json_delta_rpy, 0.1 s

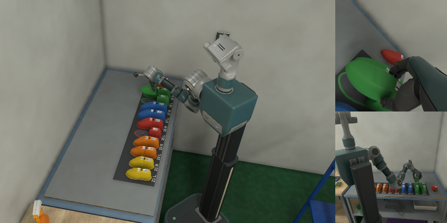R -34 -646 150, -11 10 -99, -68 -74 0, 38, tips 15 20 124, 24 75 126, 6 72 125, -10 43 56, -22 41 51. Base. Camera 966 728 1519, -47 -57 -68, -81 59 7

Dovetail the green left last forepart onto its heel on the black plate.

{"arm": {"position": {"x": -1.0, "y": 1.0, "z": -0.9}, "rotation": {"roll": 0.0, "pitch": 0.0, "yaw": -0.5}, "grip": 0.25}}
